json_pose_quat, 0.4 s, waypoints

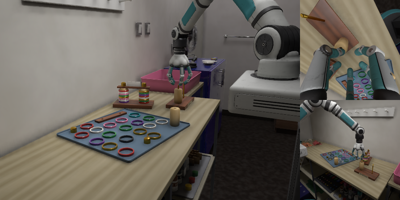R 532 -371 153, 0 0 -100, 0 100 0, 53, tips 0 -35 146, 32 -11 146, 20 28 146, -20 28 146, -32 -10 146. Base. Camera 36 965 443, 43 -86 -27, -89 -45 0
{"arm": {"position": [0.532, -0.371, 0.153], "rotation": [0.001, 0.000, 1.000, -0.001], "gripper": 0.053, "thumb": [0.000, -0.035, 0.146], "index": [0.032, -0.011, 0.146], "middle": [0.020, 0.028, 0.146], "ring": [-0.020, 0.028, 0.146], "little": [-0.032, -0.010, 0.146]}, "base": [0.000, 0.000, 0.000]}

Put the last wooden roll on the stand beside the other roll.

{"arm": {"position": [0.481, -0.214, 0.156], "rotation": [0.000, 0.000, 1.000, 0.000], "gripper": 0.057, "thumb": [0.000, -0.037, 0.147], "index": [0.035, -0.011, 0.147], "middle": [0.021, 0.030, 0.147], "ring": [-0.021, 0.030, 0.147], "little": [-0.035, -0.012, 0.146]}}
